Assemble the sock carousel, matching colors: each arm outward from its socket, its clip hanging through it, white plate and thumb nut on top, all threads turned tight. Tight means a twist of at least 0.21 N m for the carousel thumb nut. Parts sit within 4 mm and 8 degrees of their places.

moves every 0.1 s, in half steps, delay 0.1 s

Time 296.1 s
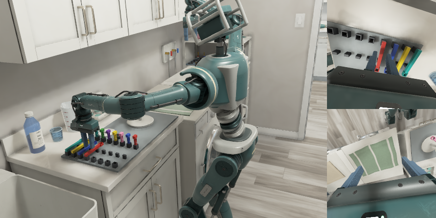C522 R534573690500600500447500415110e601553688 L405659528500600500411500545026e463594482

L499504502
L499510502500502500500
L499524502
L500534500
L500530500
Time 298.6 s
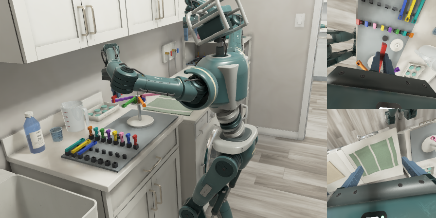C522 R534572690500600500447500415110e601552688 L436616573500600500411500546011e456574502

L573504617e488464602
L567502621
L562502623
L551502623
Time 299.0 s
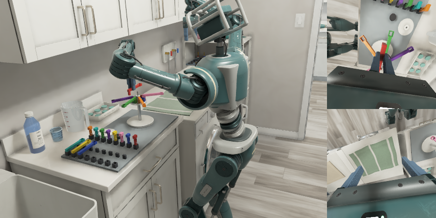C522 R534573690500600500447500415110e601553688 L451616598500600500411500546011e453566523

L540506618e515488616
L526522599e515498596
L516536573e509510569
L506536542
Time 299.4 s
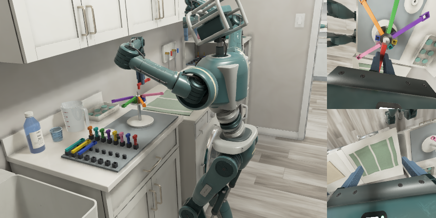C522 R534573691500600500447500415110e601552688 L460618622500600499411500546011e454564547

L501528518
L498520504
L500514500
L498508499
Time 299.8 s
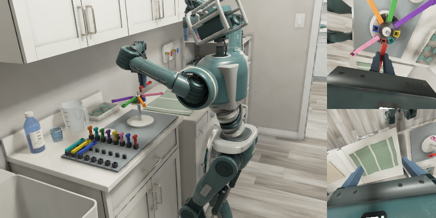C522 R534573690500600500447500415110e601552688 L461624627500600500411500546011e454567552

hold
hold
L500500500
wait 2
L499504502
L499510502499500497500
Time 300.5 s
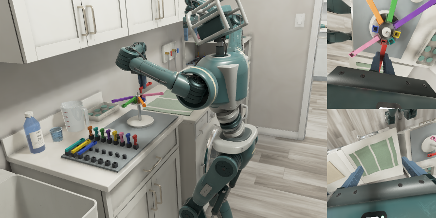C522 R534573691500600500447500415110e601552688 L461625627500600500411500546011e454568552

L499518502
L500526500
L500530500
L500528500
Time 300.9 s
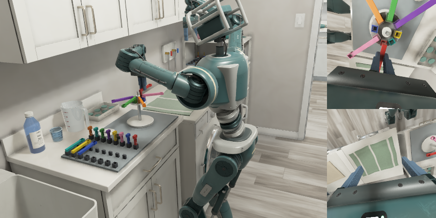C522 R534573691500600500447500415110e601552688 L461629628501600500411501546011e453570553

L500522500
L500512500
L500506500
hold
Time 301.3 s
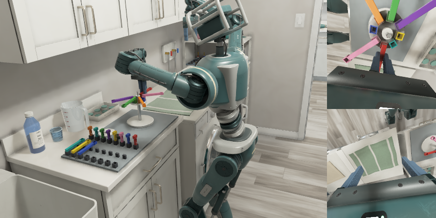C522 R534573690500600500447500415110e601552688 L461633628501600500411501546011e452572553

hold
L500502500500498500515
hold
L499500502500500500500
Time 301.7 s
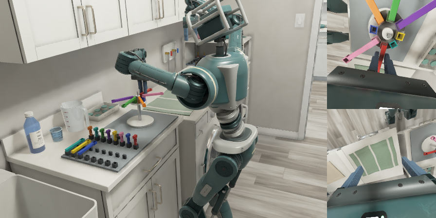C522 R534573690500600500447500415110e601552688 L461634628501600500411501545020e452572553

hold
L500492500e504490500
L501482498
L497460497
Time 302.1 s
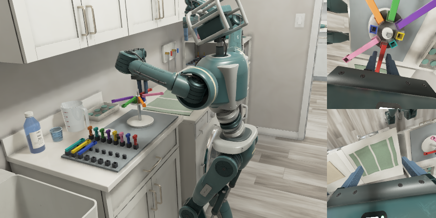C522 R534573691500600500447500415110e601552688 L461633628501600500411501546026e453571553

L493438490
L480438471
L464458447e495482446
L446482424
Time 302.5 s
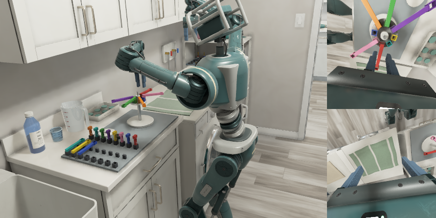C522 R534573691500600500447500415110e601552688 L458622624501600500411501546026e454567550

L433494405
L425500393e487516396
L423500387e494520395
L421500387499500502500e501522398
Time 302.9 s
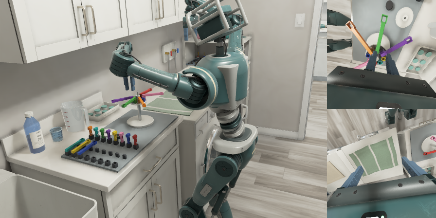C522 R534572690500600500447500415110e601553688 L444620603501600500411501546026e451568531

L420500388e507524405
L420506388e512526413
L421514387e513532421
L421534387e515538426
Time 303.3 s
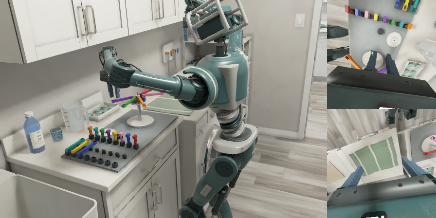C522 R534573691500600500447500415110e601553688 L427621579501600500411501546026e452573510

L420560388e517542431
L419584390e514550443
L417596390501500503500e516546448
L424600395
